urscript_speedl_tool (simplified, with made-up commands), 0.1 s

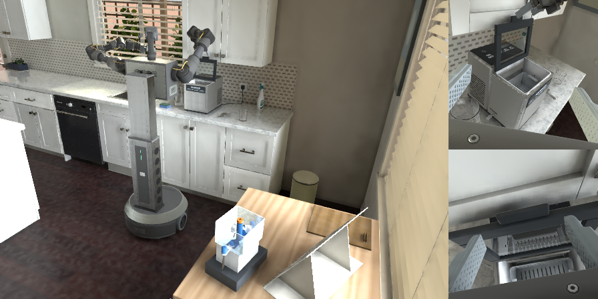R -169 434 2973, 28 71 65, 92 0 -39, 88. L -603 401 2893, 96 21 18, 19 0 -98, 110. Base. Camera 1016, 2 42 91, 100 -4 0

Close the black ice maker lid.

right: speedl(in_tool([0.005, -0.004, 0.076, 0.00, 0.00, 0.00]), a=5)
right: rq_move(51)
left: speedl(in_tool([0.000, 0.000, 0.000, 0.00, 0.00, 0.00]), a=5)
left: rq_move(1)
set_base([0.000, 0.000, 0.00])
